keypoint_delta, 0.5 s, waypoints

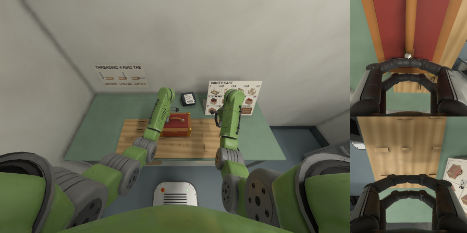R 298 689 410, 0 100 0, -1 0 100, 0, tips 19 -7 128, 18 4 127, -18 6 128, -18 -6 128. L -80 719 457, -13 99 0, 2 0 -100, 0, tips 18 6 129, 18 -5 129, -18 -5 130, -18 5 130. Base. Head 0 56. Camera 877, 0 83 56, 100 0 0

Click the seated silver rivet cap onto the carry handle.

R499500500501500500501500500t499505497i500492495m500491494r500509494 L499518499501499499501499499t500490494i500516489m500520485r500480486 B500500500 E501500
